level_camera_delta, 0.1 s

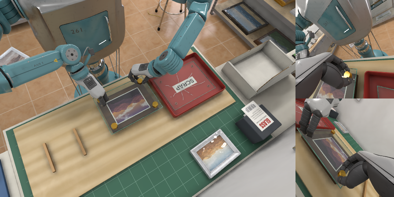R -154 703 344, 0 100 0, 69 0 -73, 17, tips 15 31 124, 24 63 125, 7 64 126. L 11 704 439, -1 100 0, 97 1 -26, 16, tips 15 -32 124, 25 -63 126, 6 -63 125. Base. Camera 768, 6 89 45, 100 -6 0

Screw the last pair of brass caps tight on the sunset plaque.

R500500499500554500485t501514496i499494498m500491496 L501500501500555500485t502483494i498512496m500506497 B500500500
